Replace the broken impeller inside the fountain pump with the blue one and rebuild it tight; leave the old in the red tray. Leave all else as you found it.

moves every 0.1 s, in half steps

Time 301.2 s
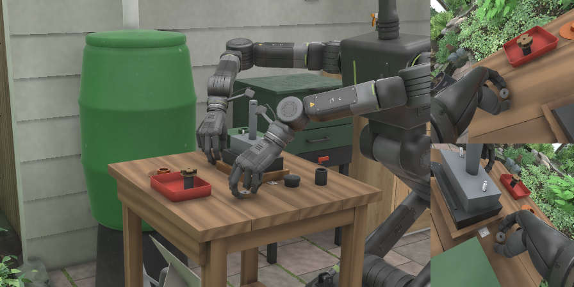C516 R504628677516598493458500409035t515522625i523572626m506572626r490540566l479539559e522564777 L520628604490599514582500557035t515479624i523428625m506428625r490460567l479461559e618559590

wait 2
Rt500505500i500494500m500494500 Lt500495500i500504500m500505500
hold
Rt500505500i500494500m500494500 Li500504500m500505500
Rt499505500i500494500m501494500 Lt500496500i500504500m500505500
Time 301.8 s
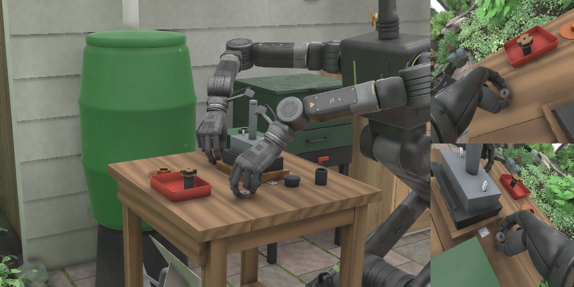C516 R504628677516598493458500409026t516526625i523566626m506567626r490540566l479539559e522564777 L519628604490599514582500557027t515475624i523431625m506433625r490460567l479461559e618559590

Rt499505500i500494500m501494500 Lt500496500i500504500m500505500
Rt500502500i500494500m500494500 Lt500496500i500505500m500505500
Rt501504499i500498499m500498499 Lt500501500i500505500m501500500
Rt501510497i499497498m499497497r500501498l500500499 Li500503500m500499500
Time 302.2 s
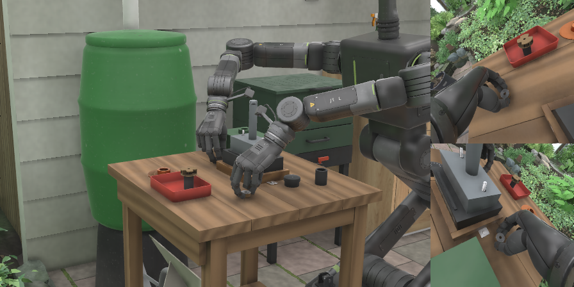C516 R504628677516598493458500409020t515527625i524561626m507562626r490540566l479539559e522564777 L520628604490599514582500557021t515473625i524437626m506437626r490460567l479461559e619559590

Rt501515496i499496498m499496497r500500497l500500497 Lt500494499i500501500m500503499r500500499
Ri499495498m500494497r500500497 Lt501488497i500502499m499506498r500500497l500500498
Ri499493498m500493498r500500497l501500497 Lt501492498i500500499m500503499
Rt501510497i499494498m500494498r500500497 Li499502499m500503499r500500497l500500497
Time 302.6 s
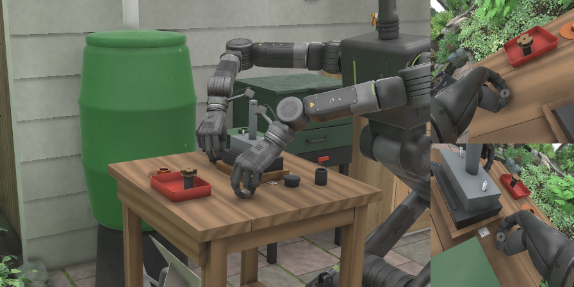C516 R504628677516598493458500409018t515529624i523562625m506563625r490540563l479539556e522564777 L519628604490599514582500557019t515471624i524436626m506438625r490460565l479461558e618559590

R502494500t501508498i500495499m500495498r500500497l501501498e499492494 L502496502t500493499i499504499m500504499r500500497
R502492500r500500497l500500498 L502492502m500505498r500500497l501499498
R502480500t501509498l500500498 L502480502t500492498i499505499r500500497l501499498
R502468502500498500500i499496499r499501498l500500498 L503466503t501491498r500500497l501499498
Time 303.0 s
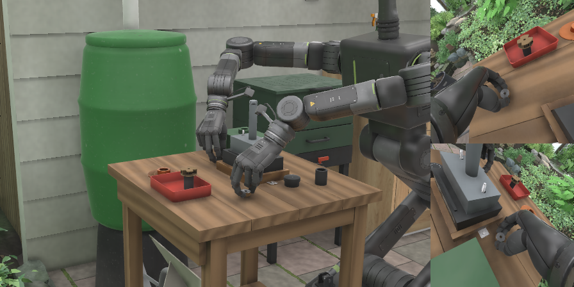C516 R504627676516598493458500409018t515529624i524562625m507563625r491540559l479540553e522562777 L520627604490599514582500557019t515471624i523437625m506438625r490460561l479460555e619558590

R504442499500492500500 L508446517l500500498
R509418494500484500500 L515428540r500499497l500500498e508462500
R519400484500476500500r500501499l500501499 L521416561l500500498e503450505
R533396473500470500500 L526416576t501490497l500499498e504448507
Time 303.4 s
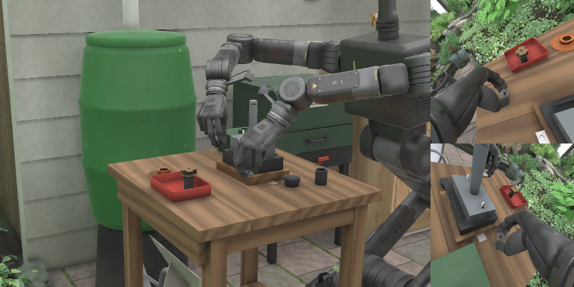C516 R505613675516599494466500406019t515529624i524562626m507563625r490541557l479540552e522558777 L522614611490599514582501557018t515471624i523437625m506438625r490459557l479460552e620551590

R547406461500470500500 L530422584502500500500r499499499e500452510
R557420453500470500500t502509498r500501499l500501499 L533426589t501489497i499506498m500505498
R557442451502476500500 L533434589r500498499l500499500
R550464457500482500500e498478453 L531440587m500506498
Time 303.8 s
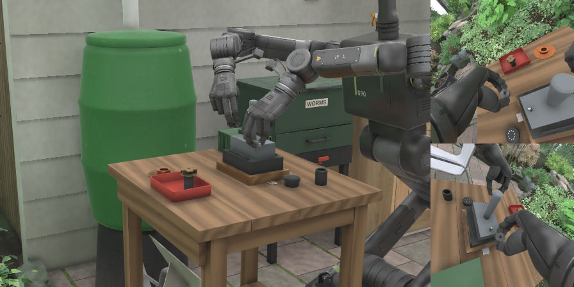C516 R515597667517599498486500401019t516529624i524562626m507563625r490542556l478542551e521553769 L528600628490598514582500558018t515470624i523437625m506438625r490458556l478459551e620542593

R538486469500490498500e499488467 L529456578r500499499
R521502485500494498500 L524476564
R511510494 L518498545
R502510498 L507512523
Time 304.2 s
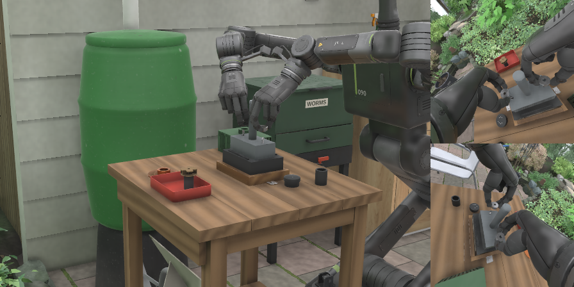C516 R520596663518598499491501400019t516529624i524562626m507563625r490542556l478542551e521551764 L532595641490598514582500557018t515470624i523437625m506438625r490457556l478458551e617537596

R502506500 L504514507
L502512502
L502504500
hold
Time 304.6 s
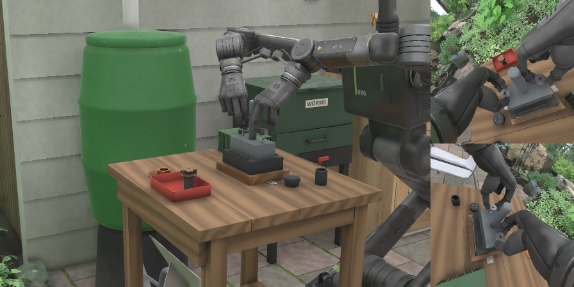C516 R520598662518598499491501400019t516529624i524562626m507563625r490542556l478542551e521552765 L532597642490598515582500557018t515470624i523437625m506438625r490457556l478458551e617539596

hold
hold
R502498500498500502500 L502500502
R502502500499500506500 L502502502498500500500
R502506502 L502506502
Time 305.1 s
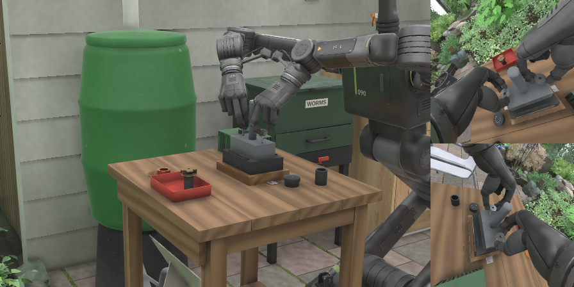C516 R520598662516599498491500400019t516529624i524562626m507563625r490542556l478542551e521552765 L532598642490598514582500557018t515470624i523437625m506438625r490457556l478458551e616539596

R502508502 L502508502
R502510502500500502500 L502510500
R502510500 L502510500498500502500
R502496500500500500500 L502498500500500500500
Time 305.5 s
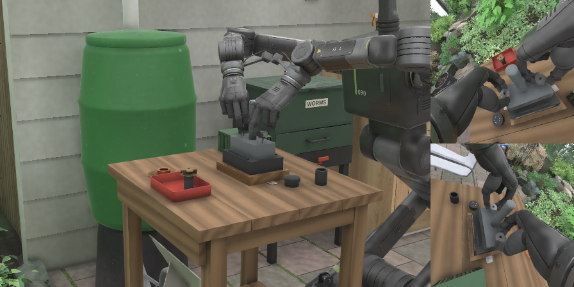C516 R520600662515599499491500400019t516529624i524562626m507563625r490542556l478542551e521552765 L532599642489599513582501557018t516471624i523437625m506439625r490457556l478458551e616540596

Rt500510498m499496499r500501500
R500492500
L502498502
hold
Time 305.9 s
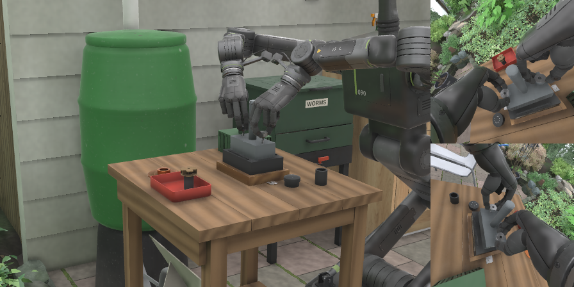C516 R520599662515599499491500400018t515529625i524562626m506563626r490543556l478542551e521552765 L532599641490599514582500557018t516471624i523437625m506439625r490457556l478458551e616540596

R502498502
hold
L502494500
L502490500
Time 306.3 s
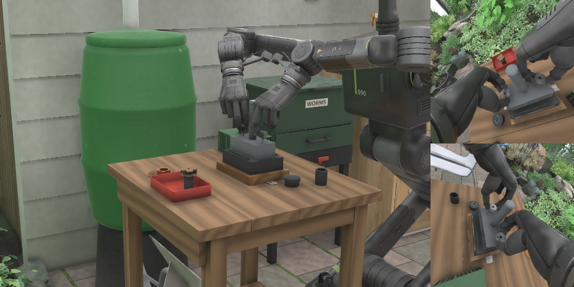C516 R520599662515599499491500400018t515529625i524562626m506563626r490543556l478542551e521552765 L532599642490599514582500557018t516471624i523437625m506438625r490457556l478458551e616540596

L502488500t499489497
L502490502
hold
hold
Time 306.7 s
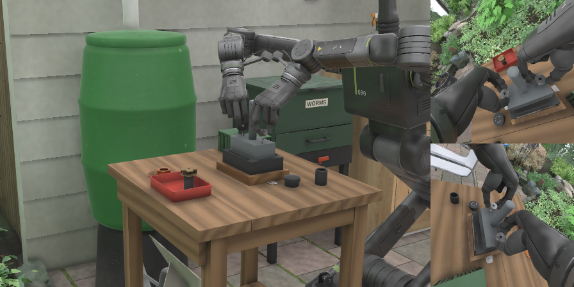C516 R520599662515599499491500400018t515529625i524562626m506563626r490543556l478542551e521552765 L532598642490599514582500557018t514471624i523437625m506438625r490457556l478458551e616539596

hold
L502498500498500502500
R502502502498500502500 L500500500
R502504502 L500504500500500502500t502489497
